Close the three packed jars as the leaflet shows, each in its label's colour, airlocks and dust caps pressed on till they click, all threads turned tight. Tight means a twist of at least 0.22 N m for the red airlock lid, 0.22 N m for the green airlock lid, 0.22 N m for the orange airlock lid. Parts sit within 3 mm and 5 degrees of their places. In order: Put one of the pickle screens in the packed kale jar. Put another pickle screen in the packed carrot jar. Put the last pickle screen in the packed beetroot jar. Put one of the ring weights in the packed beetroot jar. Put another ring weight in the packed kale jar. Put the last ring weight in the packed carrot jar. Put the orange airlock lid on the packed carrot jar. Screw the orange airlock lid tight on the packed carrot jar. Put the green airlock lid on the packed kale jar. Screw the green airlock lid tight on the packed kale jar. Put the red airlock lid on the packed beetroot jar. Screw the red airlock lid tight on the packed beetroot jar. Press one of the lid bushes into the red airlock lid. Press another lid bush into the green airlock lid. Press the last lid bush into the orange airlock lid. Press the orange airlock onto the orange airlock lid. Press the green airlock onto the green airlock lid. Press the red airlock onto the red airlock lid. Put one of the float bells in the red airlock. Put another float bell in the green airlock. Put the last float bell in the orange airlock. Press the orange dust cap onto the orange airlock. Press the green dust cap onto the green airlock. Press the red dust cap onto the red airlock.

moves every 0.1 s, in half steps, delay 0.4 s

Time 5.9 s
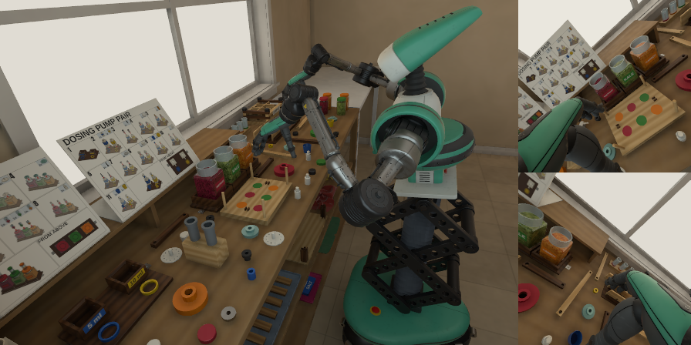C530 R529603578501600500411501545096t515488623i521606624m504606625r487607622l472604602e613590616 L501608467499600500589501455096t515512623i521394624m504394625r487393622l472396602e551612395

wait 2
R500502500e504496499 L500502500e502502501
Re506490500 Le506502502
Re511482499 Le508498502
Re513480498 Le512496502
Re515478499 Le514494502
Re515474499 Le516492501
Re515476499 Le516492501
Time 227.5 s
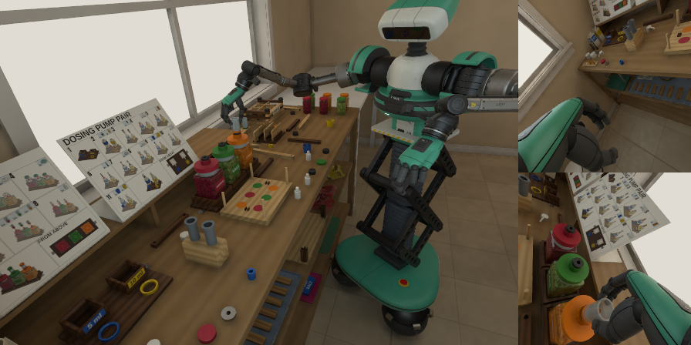C530 R461610555500600503408501461030t515521625i524566625m506567625r490543556l478542551e540595618 L586619420500600500585500553038t515480625i524427625m507427626r490460566l479461560e693575431

Rt500496500i500507500r500498506l500499503
Rt500502500i500502500m501501500r500499504l501498506
R502486501t500498500i500505500m501504500r500499507
R501466503t500494500i500508500m500507500l500500503
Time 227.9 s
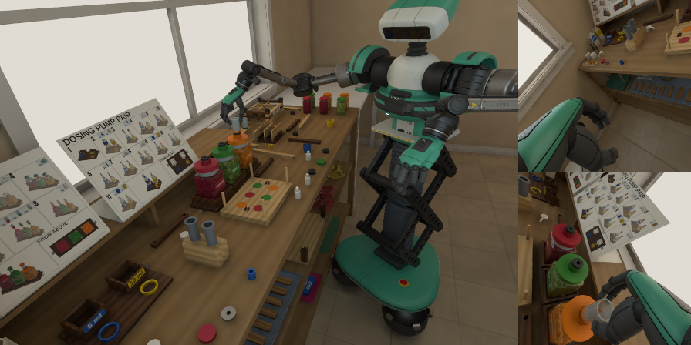C530 R461610555500600503408501461036t515519625i524570625m506570625r490543556l478542551e540595618 L586619420500600500585500553038t515480625i524427625m507427626r490460566l479461560e693575431

R500456521500504500500m500507500r500499503l500500502
R498456546500508500500t500496500i500504500r500500502e503478522
R498474577498512499500
R498496598498516499500l501500501
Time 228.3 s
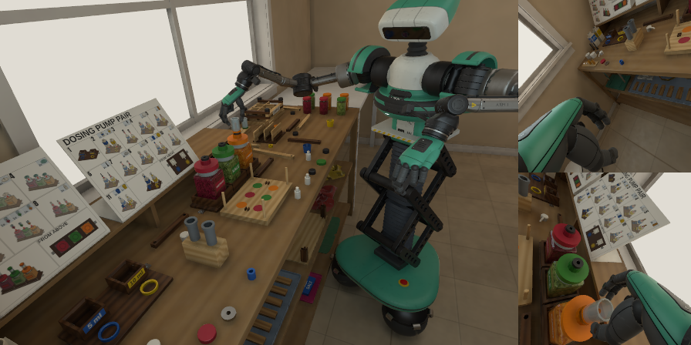C530 R461609555500600503408501461044t515517624i524576625m506576625r490541562l479539557e540595617 L586619420500600500585500553038t515480625i524427625m507427626r490460566l479461560e693575431

R497514606500520500500
R497520606500522500500
R498522604500522500500
R496522604499524502500
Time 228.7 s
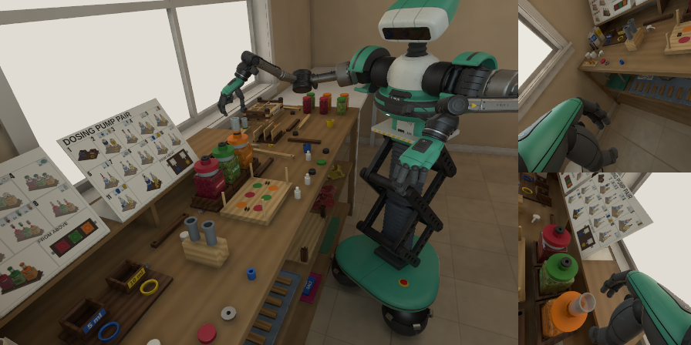C530 R461601564500600503406501466058t515510624i524583625m506583625r490540566l478539559e540591622 L586619419500600500585500553038t515480625i524427625m507427626r490460566l479461560e693575431

R496522604499526502500
R498524604500528500500
R498524604500528500500
R496524604500528500500
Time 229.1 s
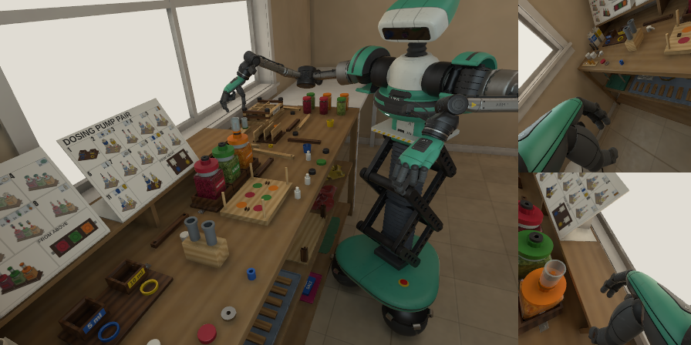C530 R460605586501600502402501480058t515510624i524583625m506583625r490541566l479539559e548589635 L586619420500600500585500553038t515480625i524427625m507427626r490460566l479461560e693575431

R496522604499528502500
R498522604499528502500
R498522604500526500500
R498524604500526500500
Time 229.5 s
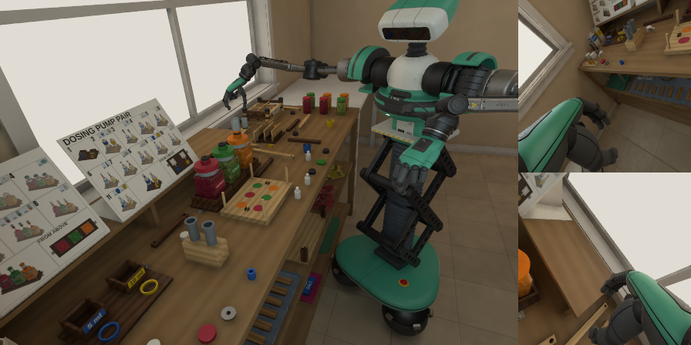C530 R459611608501600502400501500058t515510624i524583625m506583625r490541566l479539559e556583646 L586619420500600500585500553038t515480625i524427625m507427626r490460566l479461560e693575431

R496524604500526500500
R496524604499524502500
R498526602499522502500
R498526604500520500500
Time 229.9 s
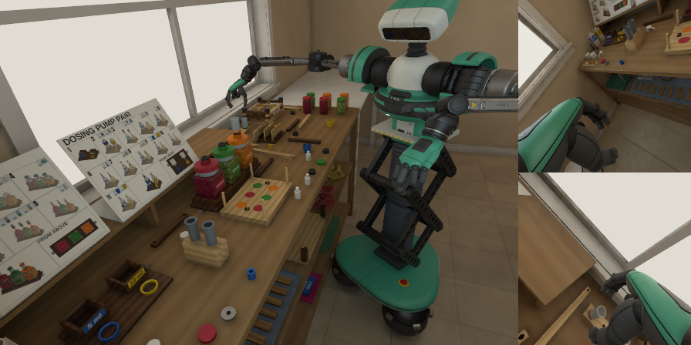C530 R458616630501600501402500519058t515510624i524583625m506583625r490541566l479539559e563575651 L586619420500600500585500553038t515480625i524427625m507427626r490460566l479461560e693575431

R497532602500518500500
R496540596500514500500
R498548584502510501500
R499552569502504501500
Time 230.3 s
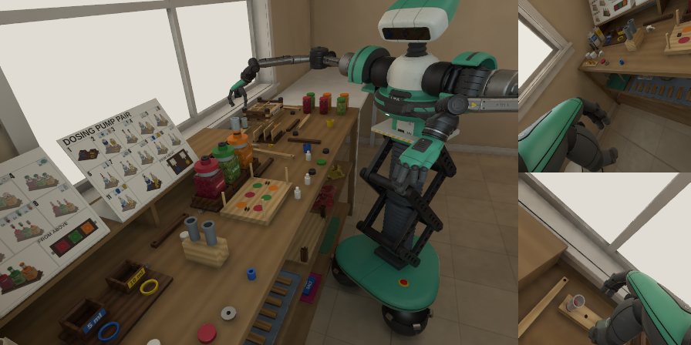C530 R457621652500600500407500536058t515510624i524583625m506583625r490541566l479539559e565572653 L586619420500600500585500553038t515480625i524427625m507427626r490460566l479461560e693575431

R499552544
R499546523
R499530508
hold
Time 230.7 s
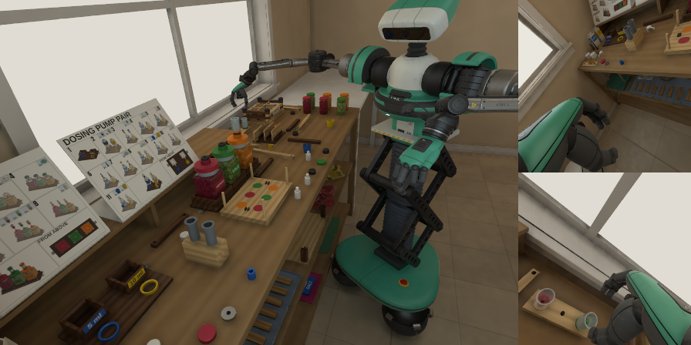C530 R457629672500600499411501546058t515510624i524583625m506583625r490541566l479539559e563576651 L586619420500600500585500553038t515480625i524427625m507427626r490460566l479461560e693575431

hold
hold
hold
R505518491t500502500i500498500m500498500
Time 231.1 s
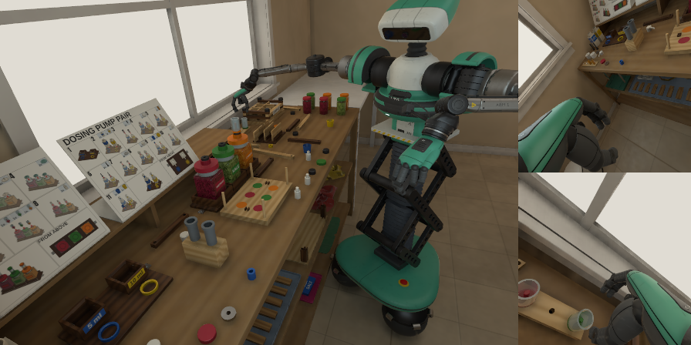C530 R456639678500600500411500546058t515510624i524583625m506583625r490541566l479539559e561580650 L586619420500600500585500553038t515480625i524427625m507427626r490460566l479461560e693575431

R511536485t500505500i500495500m500495500
R515550486i500495500m500495500
R511552491t500505500i500495500m500495500
R506546496t500504500i500495500m500495500
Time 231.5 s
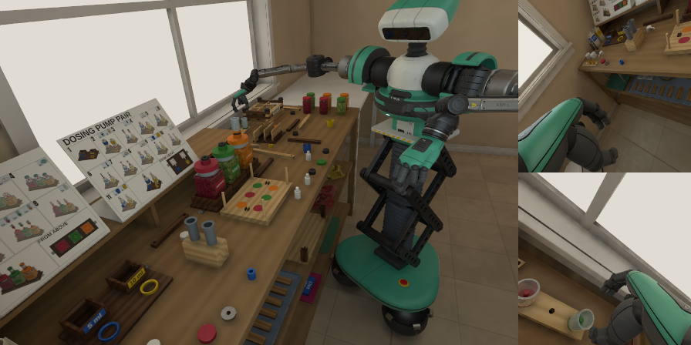C530 R456639678500600500411500546058t515510624i524583625m506583625r490541566l479539559e561580650 L586619420500600500585500553038t515480625i524427625m507427626r490460566l479461560e693575431

R501534498t500504500i500495500m500495500
R500518500t500504500i500495500m500495500
Rt500504500i500495500m500495500
Rt500504500i500495500m500495500
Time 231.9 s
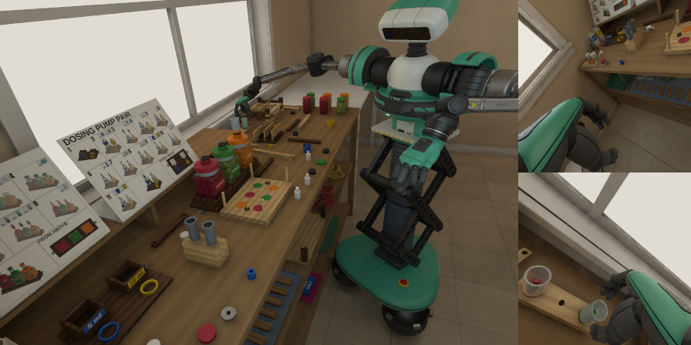C530 R459649675500600500411500546047t515515624i524578625m506577625r490541566l479539559e562579651 L586619420500600500585500553038t515480625i524427625m507427626r490460566l479461560e693575431

Rt500504500i500495500m500495500
Rt500504500i500495500m500495500
Rt500499500i500495500m500499500
Rt500504499i500498500m500497499
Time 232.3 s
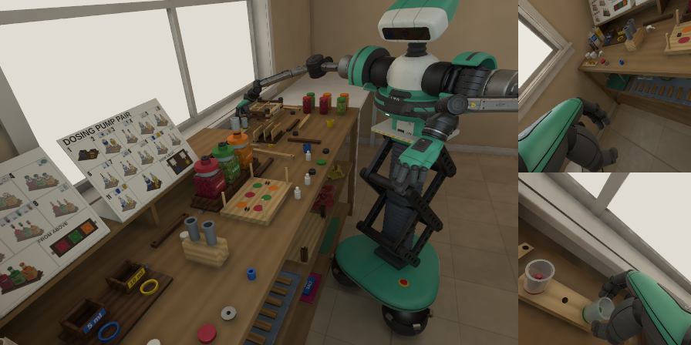C530 R459653675500600500411500546036t515520624i524571625m506571625r490541566l479539559e562581650 L586619420500600500585500553038t515480625i524427625m507427626r490460566l479461560e693575431

Rt501515496i499495498m500493497r500500498l500500498
R500496500t502525494i498491497m500489496r500500497
R500480500l500500497
R500458500500498500500t502523494i499489497m499488496r500500497
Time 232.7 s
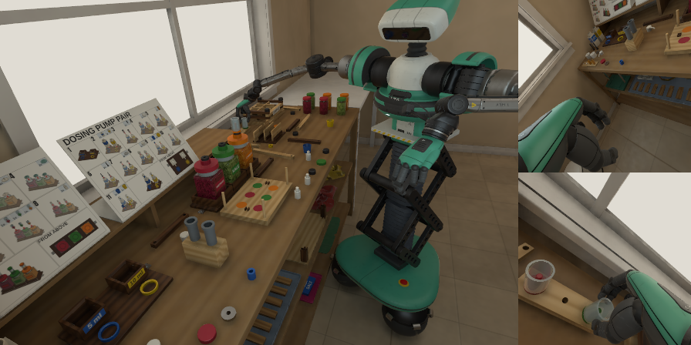C530 R459653675500600500411500546032t515520625i524567626m506568626r490541566l479539559e562581650 L586619420500600500585500553038t515480625i524427625m507427626r490460566l479461560e693575431

R502432501500496500500i499489497r500500497l501501498
R503410499500496500500r500500497l501501498
R501398492500494500500t502523493i498489497m500488495r500500497l501501498
R499394483500490500500t502524493i498488497r500500497l500500498
